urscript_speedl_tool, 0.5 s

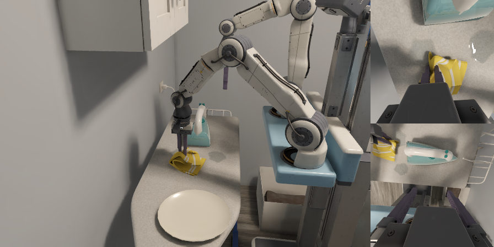R 177 397 1267, 0 100 0, 16 0 99, 80. L -18 632 1056, 0 100 -1, 99 0 -16, 10. Camera 1540, 0 42 91, 100 1 0

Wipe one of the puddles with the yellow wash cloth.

speedl(in_tool([0.000, 0.000, 0.000, 0.00, 0.00, 0.00]), a=5) # right
rq_move(0) # right
speedl(in_tool([0.044, -0.133, 0.002, 0.00, 0.00, 0.00]), a=5) # left
rq_move(237) # left
